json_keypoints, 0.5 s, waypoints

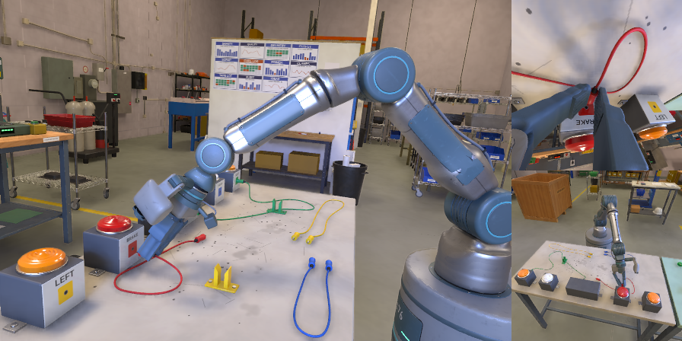R 780 127 45, 51 16 -84, 19 94 30, 12. Base. Camera 546 781 384, 3 -98 -22, -100 -5 7
{"arm": {"points": [718.3, 107.3, 146.4, 777.1, 111.8, 40.7, 783.1, 141.6, 50.1]}, "base": [0.0, 0.0, 0.000]}

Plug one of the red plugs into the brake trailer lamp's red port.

{"arm": {"points": [734.9, 102.5, 149.8, 795.1, 112.4, 45.9, 798.9, 131.4, 51.9]}, "base": [0.1, -0.1, 0.000]}
